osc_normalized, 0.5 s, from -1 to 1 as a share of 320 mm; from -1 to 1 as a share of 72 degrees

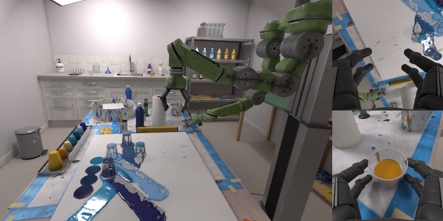R 546 -252 39, 66 -56 -50, -64 -77 0, 70, tips 18 -43 146, 18 43 146, -18 43 146, -18 -43 146. L 582 297 316, -1 0 -100, 100 1 -1, 62, tips 19 39 146, 18 -39 146, -18 -38 146, -18 39 146. Base. Camera 478 1086 559, 17 -94 -31, -98 -19 3

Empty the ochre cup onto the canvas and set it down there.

[0.000, 0.000, 0.000, 0.000, 0.000, 0.000, 0.16, 0.000, 0.027, 0.000, 0.000, -0.025, 0.000, 0.000, -0.026, 0.000, 0.000, 0.025, 0.000, 0.000, 0.000, 0.000, 0.000, 0.000, 0.000, 0.01, 0.000, 0.000, 0.000, 0.000, 0.000, 0.000, 0.000, 0.000, 0.000, 0.000, 0.000, 0.000, 0.000, 0.000, 0.000]
